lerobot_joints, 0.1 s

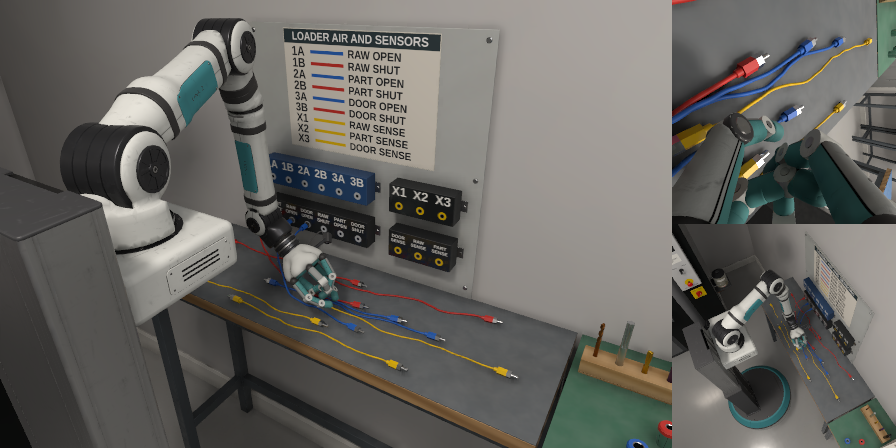R joints -15 65 110 107 -48 65, 468 -71 941, 3 -72 -69, -94 -26 23, 21, tips 0 -14 145, -13 4 120, 15 22 108, -9 11 147, 20 7 92. Torso joints 933. Base. Camera -322 -642 1646, 73 51 -46, 56 -83 -4
{"j1.pos": -15.3, "j2.pos": 64.9, "j3.pos": 109.8, "j4.pos": 107.2, "j5.pos": -47.7, "j6.pos": 64.8, "grip.pos": 13, "thumb_x.pos": 0.0, "thumb_y.pos": -14.0, "thumb_z.pos": 144.9, "index_x.pos": -13.2, "index_y.pos": 3.9, "index_z.pos": 120.2, "middle_x.pos": 15.5, "middle_y.pos": 22.2, "middle_z.pos": 108.2, "ring_x.pos": -8.7, "ring_y.pos": 11.4, "ring_z.pos": 146.7, "little_x.pos": 19.9, "little_y.pos": 6.7, "little_z.pos": 92.1, "t1.pos": 932.6, "forward.pos": 0.0, "left.pos": 0.0, "turn_left.pos": 0.0}

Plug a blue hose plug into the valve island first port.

{"j1.pos": -13.6, "j2.pos": 67.1, "j3.pos": 107.9, "j4.pos": 109.1, "j5.pos": -48.2, "j6.pos": 65.7, "grip.pos": 13, "thumb_x.pos": 0.0, "thumb_y.pos": -13.5, "thumb_z.pos": 144.5, "index_x.pos": -14.1, "index_y.pos": 4.2, "index_z.pos": 118.5, "middle_x.pos": 15.5, "middle_y.pos": 22.3, "middle_z.pos": 108.1, "ring_x.pos": -8.5, "ring_y.pos": 11.0, "ring_z.pos": 146.6, "little_x.pos": 20.1, "little_y.pos": 6.8, "little_z.pos": 93.3, "t1.pos": 932.7, "forward.pos": 0.0, "left.pos": 0.0, "turn_left.pos": 0.0}
